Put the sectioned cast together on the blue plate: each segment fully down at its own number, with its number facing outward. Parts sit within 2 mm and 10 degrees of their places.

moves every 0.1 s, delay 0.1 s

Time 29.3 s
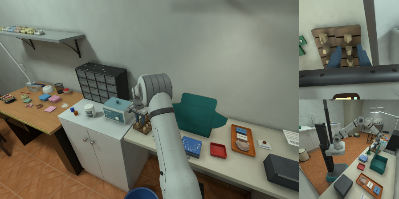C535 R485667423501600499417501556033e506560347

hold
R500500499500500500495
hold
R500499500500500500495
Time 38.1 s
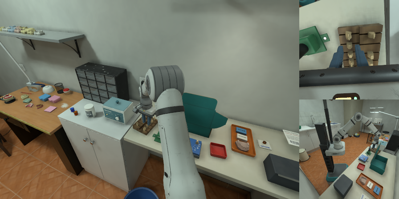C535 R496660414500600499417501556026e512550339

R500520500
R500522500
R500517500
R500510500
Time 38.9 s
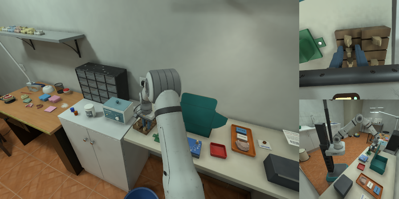C535 R496670414500600499417501556026e511554343

R500500500500500500495
hold
hold
R500500499500500500495
hold
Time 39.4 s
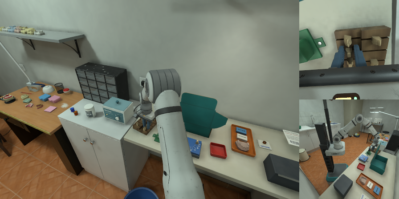C535 R496670414500600499417501556021e511554343

R500499500500500500495
hold
hold
R500496500
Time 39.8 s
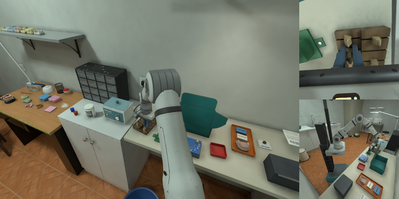C535 R496670414500600499417501556015e511554343

R500490500500500500496
R500480500500500500505
R500469500
R497461493
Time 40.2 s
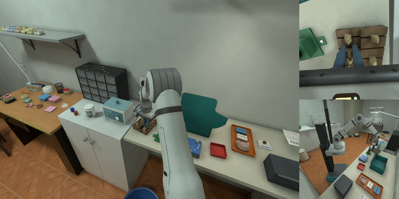C535 R496666414500600499417501556014e512552341

R492459481
R491464465
R495474452
R509484447499499500500
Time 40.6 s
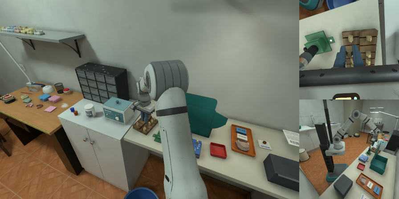C535 R493649406500600499417501556014e512542330

R526491450
R541495458499499500500
R551498467
R556500476500499499500
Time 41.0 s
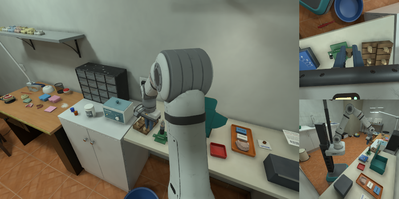C535 R503644385500600499417501555014e518531312

R559502483500499499500
R560503487
R561505491500499500500
R562506495
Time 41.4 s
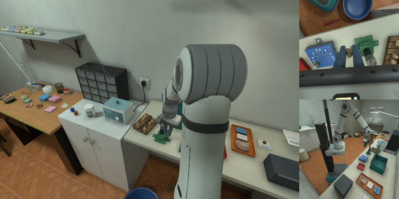C535 R527645376500600499416501554014e527528305

R563507498500499499500
R560510500
R556513502
R543518503500499499500
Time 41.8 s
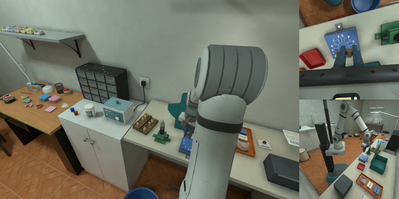C535 R553648375500600499415500553014e536529307

R524527502
R509529501
R502523501
R501515500
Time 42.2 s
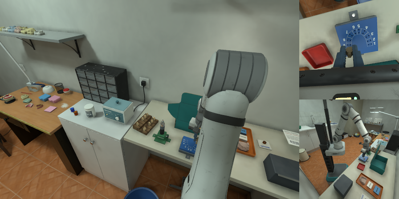C535 R565658375500600499415501552014e543533315

R500507500
R500503500
hold
hold
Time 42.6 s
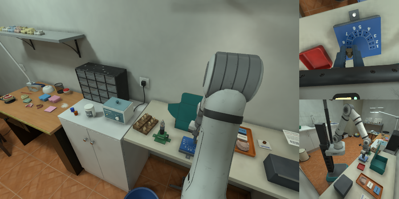C535 R565662376501600499415501552014e544535317

hold
R500501501
R501503501
R501504501
R501505500
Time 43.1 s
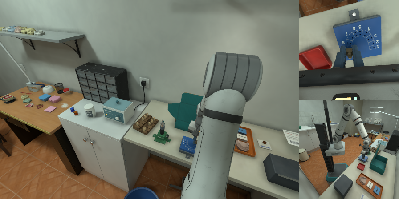C535 R565663376501600499415501552014e544535318

hold
hold
hold
R499502500
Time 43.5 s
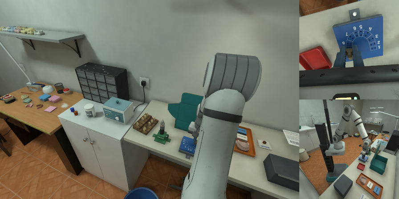C535 R566664376501600499415501552014e544536319

R499505500
R500505500
R500504500
hold
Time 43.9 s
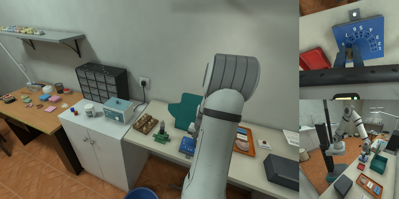C535 R565666376501600499415501552014e544536320

hold
R500502500500500500512
hold
hold
R500500500
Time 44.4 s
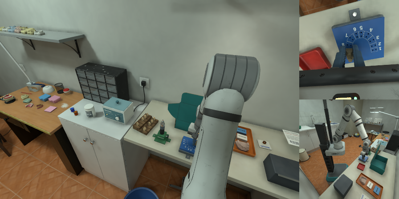C535 R565666376501600500415501552021e545537320

R499498500
R500487500
R500473500
R497458502
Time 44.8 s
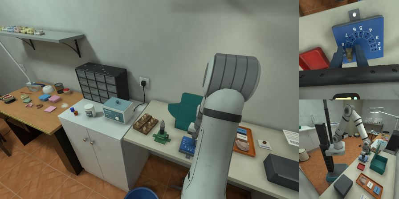C535 R565664376501600499415501552026e544536319

R491449507
R480449516499501500500
R468454525
R459464533
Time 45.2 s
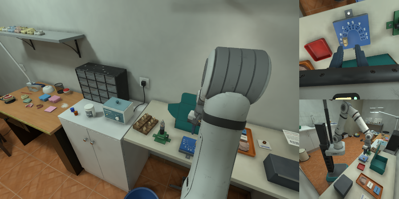C535 R561644379501600499415501553026e538530309

R453473537500501500500
R450482539
R449488541500501501500
R449494541
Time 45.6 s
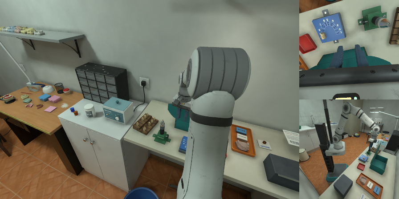C535 R542632395501600499416502554026e531531313

R449499541
R448505541501501500500
R449511541
R450518540
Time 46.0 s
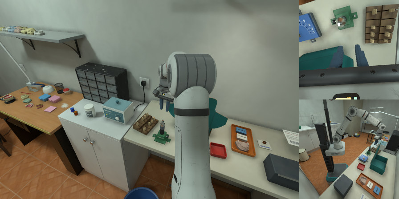C535 R519631412501600499416502555026e523539327

R453524538500501501500
R459532533
R467539527
R478541518
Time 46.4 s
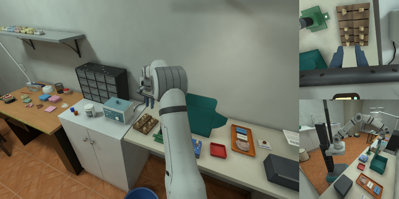C535 R499640428501600498417502556026e514553342

R489539510
R497530504
R500521500
R501510499501501500500
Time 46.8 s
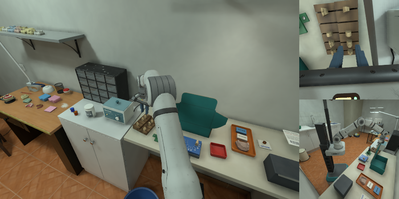C535 R492656433501600498417502556026e510563350

hold
hold
R500500500
R500502500
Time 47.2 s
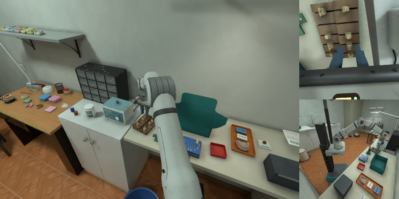C535 R493659433501600499418501557026e510563351

R500509500
R500516500
R500517500
R500514500
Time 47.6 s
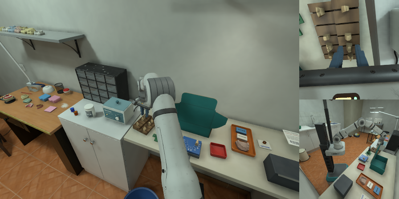C535 R492663434501600499418501557026e510565352

R500508499
R500504499
R500501500
hold
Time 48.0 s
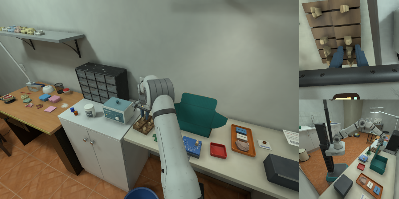C535 R492667433501600499418501557026e509567353

hold
R500500500
R500500500500500500495
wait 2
R500499500500500500495
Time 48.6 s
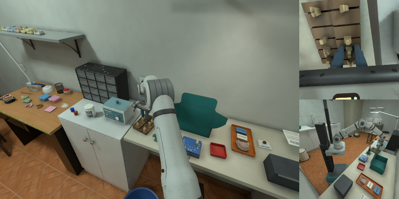C535 R492667433501600499418501557021e509567353

hold
R500500500500500500495
hold
R500500499500500500495
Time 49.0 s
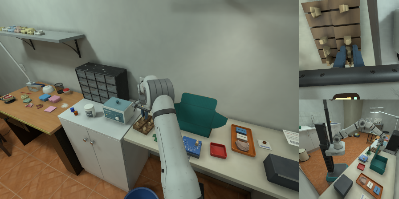C535 R492667433501600499418501557015e509567353

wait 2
R500499500
R500492500
R500483500
R500470500
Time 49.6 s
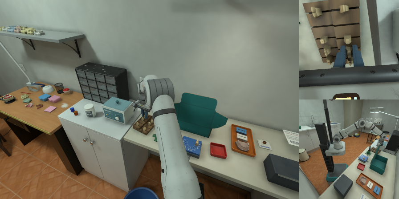C535 R492665433501600499418501557015e510566352

R502459498
R509450492
R518445485500502500500
R529451475
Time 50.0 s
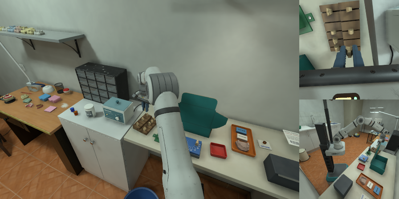C535 R495646431501600499418501557015e511559347

R537460468499503500500
R544471463499503500500
R547479460500503500500
R549486458500503500500
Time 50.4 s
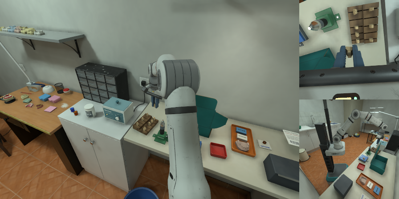C535 R512631417500600499420500560015e519543333

R550491457499503499500
R550498457499503499500
R550503458500503500500
R550508458500503500500
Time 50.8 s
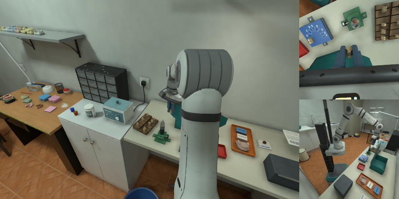C535 R533628399500600500423500564015e528533316

R549513459
R546522461499503499500
R543530463499503499500
R536539470500502499500
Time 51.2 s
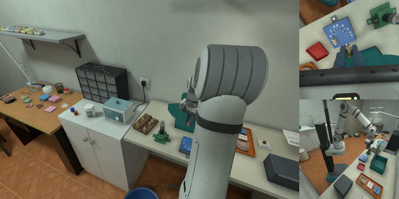C535 R554635382500600499426501567015e534528306

R526546478500502500500
R514546488
R506541496
R501531499
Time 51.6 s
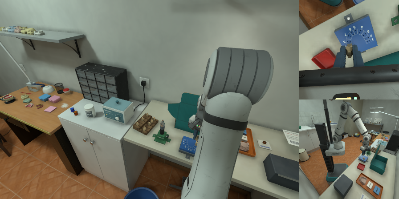C535 R563654373500600499427501569015e540531309

R500521500
R500511500
R500505500
hold
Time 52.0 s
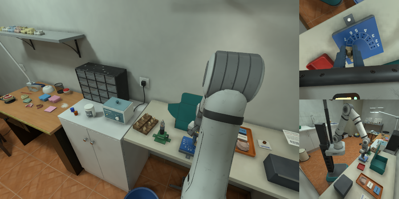C535 R563662373500600499427501569015e543534316

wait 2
R500501501
R501502501
R501504501
R500505500
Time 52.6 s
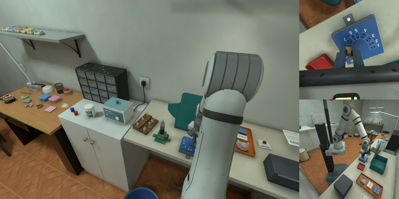C535 R564663374500600499427501569015e543534317

hold
hold
hold
R500502500
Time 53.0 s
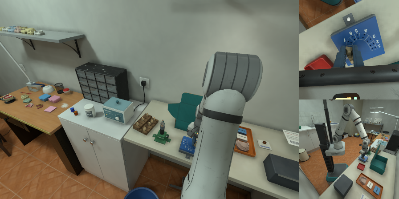C535 R564664374500600499427501569015e543535317

R500505500
R500506500
R500504500
hold
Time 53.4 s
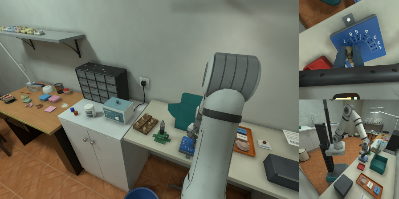C535 R564666374500600499427501569015e544536319

hold
R500501500500500500511
hold
hold
hold
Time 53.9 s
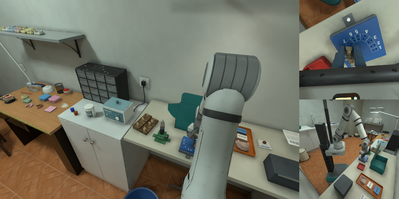C535 R564666374500600499427501569024e544536319

R500493500
R500481500
R499467500
R498454501
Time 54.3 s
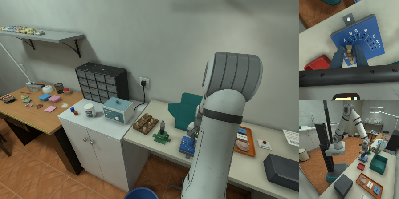C535 R563663374500600499427501569026e543534316

R492447508500499500500
R482446516500498500500
R472451524499497500500
R465459531499497500500
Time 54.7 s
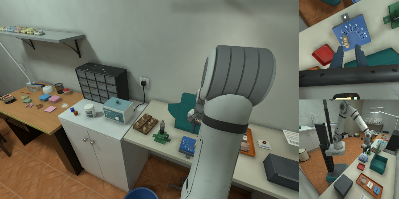C535 R560641377500600500426500568026e537528306

R459470536500497500500
R455479539500497500500
R453488541500497500500
R452496542500497501500
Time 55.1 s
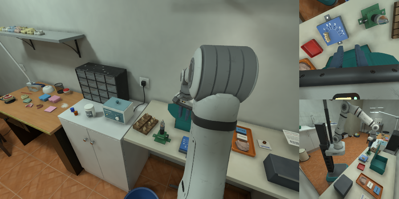C535 R542627392501600499423501564026e531529309

R452505542500497501500
R453513541500497500500
R455522539500497500500
R458531536501497501500
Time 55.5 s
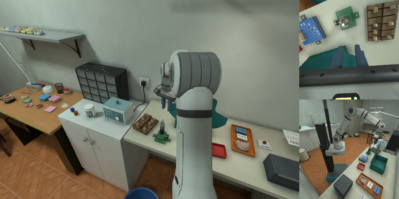C535 R522628410501600498421502561026e524537324

R465539531501497501500
R473546524
R482547516500498500500
R491542508
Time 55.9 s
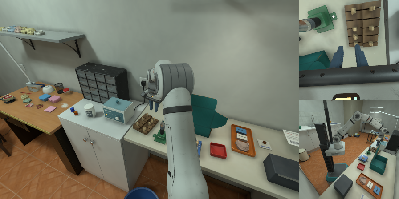C535 R506644423501600498418502558026e517549339

R497533503501499501500
R500524501
R501515500
hold
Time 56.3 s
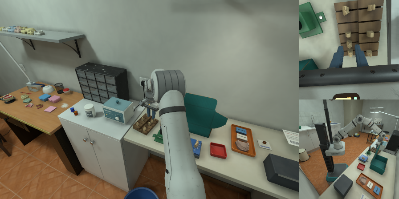C535 R503659426500600499417501556026e515556346

hold
hold
R500500500
R500502500
R500510500
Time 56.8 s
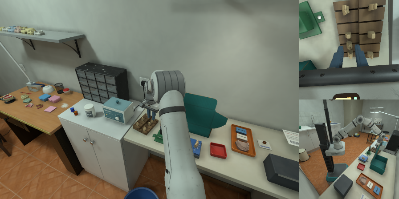C535 R504660426500600499417501556026e516557346

R500519500
R500521500
R500517500
R500510499
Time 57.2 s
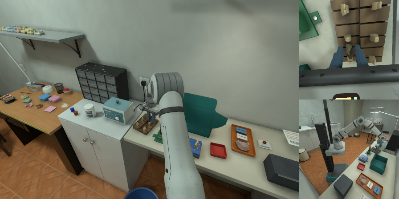C535 R504667426500600499417501556026e515559348

R500505500
hold
hold
hold
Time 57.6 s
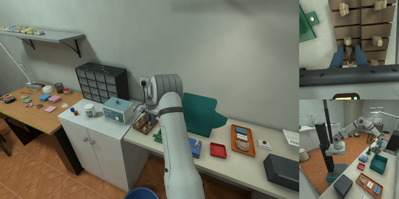C535 R504670426500600499417501556026e515561349

hold
R500499500500500500495
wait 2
R500500499500500500495
hold
